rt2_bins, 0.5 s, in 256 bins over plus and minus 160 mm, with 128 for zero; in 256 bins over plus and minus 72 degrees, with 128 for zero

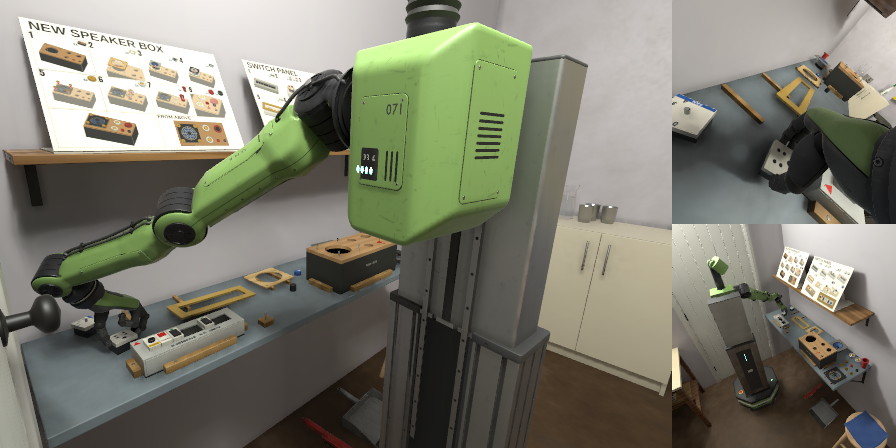R 370 -579 793, 0 0 -100, -95 -32 0, 44, tips 15 17 124, 23 76 125, 6 76 125, -10 43 56. Base. Camera 440 299 1271, -61 -75 -25, -78 63 3

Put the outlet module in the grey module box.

0 128 128 143 128 128 128 178 128 134 126 128 125 127 128 125 127 128 128 128 128 128 128
